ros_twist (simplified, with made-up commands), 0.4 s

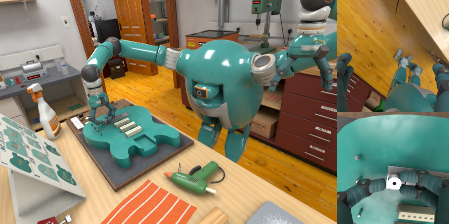R 519 -329 933, 0 0 -100, -100 6 0, 18, tips 0 -18 129, 12 17 130, -12 17 130. L 287 380 1134, 0 1 -100, 50 -87 0, 126, tips 0 75 145, 12 -74 147, -12 -74 147. Base. Camera 959 438 1397, -67 -57 -48, -60 79 -11

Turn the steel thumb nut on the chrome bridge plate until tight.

right_twist: {linear: {x: -0.003, y: 0.004, z: 0.000}, angular: {x: 0.00, y: 0.00, z: 2.17}}
right_gripper: {position: 0.019}
right_thumb: {thumb_x: 0.000, thumb_y: 0.000, thumb_z: 0.000}
right_index: {index_x: 0.000, index_y: 0.000, index_z: 0.000}
right_middle: {middle_x: 0.000, middle_y: 0.000, middle_z: 0.000}
left_twist: {linear: {x: 0.000, y: 0.000, z: 0.000}, angular: {x: 0.00, y: 0.00, z: 0.00}}
left_gripper: {position: 0.126}
left_thumb: {thumb_x: 0.000, thumb_y: 0.000, thumb_z: 0.000}
left_index: {index_x: 0.000, index_y: 0.000, index_z: 0.000}
left_middle: {middle_x: 0.000, middle_y: 0.000, middle_z: 0.000}
cmd_vel: {linear: {x: 0.000, y: 0.000}, angular: {z: 0.000}}
